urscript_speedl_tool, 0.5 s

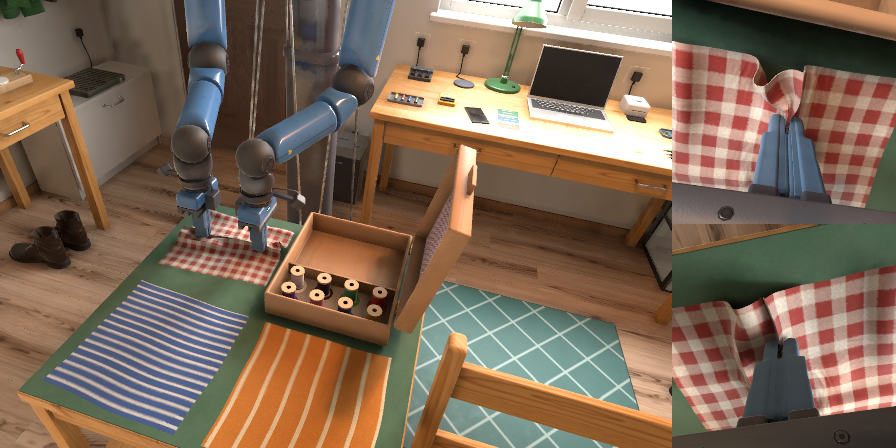R -259 658 785, 0 100 0, 27 0 96, 2. L -124 658 747, 0 100 0, -27 0 -96, 2. Base. Camera 1465, 5 62 79, 100 -8 0

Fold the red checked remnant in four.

speedl(in_tool([0.000, -0.013, -0.074, 0.00, 0.00, 0.00]), a=5) # right
rq_move(247) # right
speedl(in_tool([0.000, 0.011, -0.074, 0.00, 0.00, 0.00]), a=5) # left
rq_move(246) # left
set_base([0.000, 0.000, 0.000])
